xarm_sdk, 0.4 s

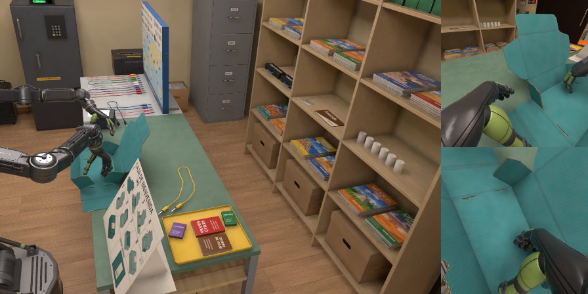R 506 -66 889, -41 -22 -88, 78 42 -47, 81, tips 15 0 125, 21 96 125, 4 95 125, -12 95 122, -27 95 107. L 562 213 936, -18 -58 -79, -95 30 0, 96, tips 15 12 123, 21 -106 124, 4 -106 125, -12 -107 121, -28 -103 103. Base. Camera 480 -1515 1899, 35 78 -52, 93 -36 7
right.set_servo_cartesian([505.7, -66.0, 888.7, -152.0, 0.1, 118.3])
right.set_gripper_position(716)
right.move_thumb(15.3, -0.4, 124.8)
right.move_index(21.1, 95.6, 124.6)
right.move_middle(3.8, 95.3, 125.2)
right.move_ring(-12.4, 94.7, 121.7)
right.move_little(-27.3, 95.5, 106.8)
left.set_servo_cartesian([561.6, 212.7, 936.5, 179.9, -37.4, -107.5])
left.set_gripper_position(850)
left.move_thumb(14.7, 12.0, 123.0)
left.move_index(21.3, -106.3, 124.0)
left.move_middle(3.9, -106.3, 125.3)
left.move_ring(-12.4, -106.9, 121.3)
left.move_little(-27.6, -103.2, 102.8)
base.move(0.0, 0.0, 0.0)

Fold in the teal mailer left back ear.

right.set_servo_cartesian([504.5, -67.2, 877.0, -150.1, 0.3, 117.9])
right.set_gripper_position(839)
right.move_thumb(15.2, -0.3, 124.8)
right.move_index(22.1, 116.4, 118.8)
right.move_middle(3.8, 102.8, 125.2)
right.move_ring(-12.4, 94.9, 121.7)
right.move_little(-27.3, 96.0, 106.4)
left.set_servo_cartesian([595.7, 202.7, 927.3, 180.5, -55.0, -107.6])
left.move_thumb(14.7, 11.4, 123.4)
left.move_index(21.3, -106.6, 123.8)
left.move_middle(3.7, -105.8, 125.1)
left.move_ring(-12.3, -107.7, 121.4)
left.move_little(-27.9, -104.5, 101.9)
